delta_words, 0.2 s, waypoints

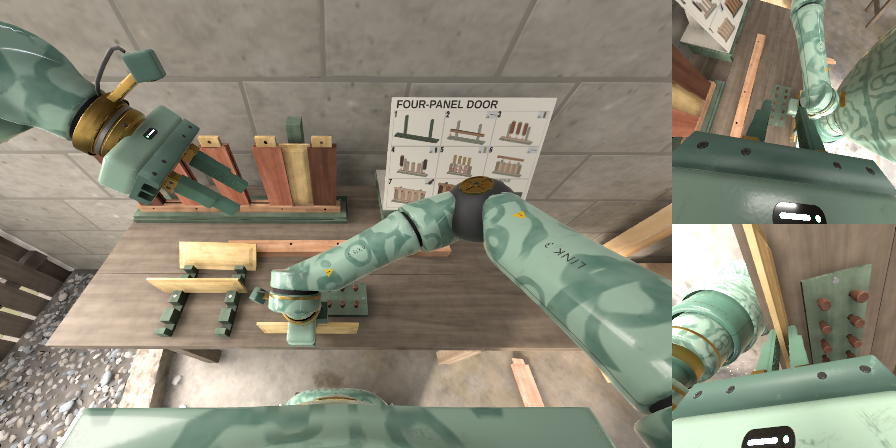R -60 546 141, 0 100 0, 1 0 100, 13. L -145 228 234, 70 71 0, -1 0 -100, 34. Base. Head 0 51. Camera 602, 0 78 62, 100 0 0

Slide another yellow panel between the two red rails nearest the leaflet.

R right 13 up 94 away 13 tipleft 6 close 13 B500500500 E499499
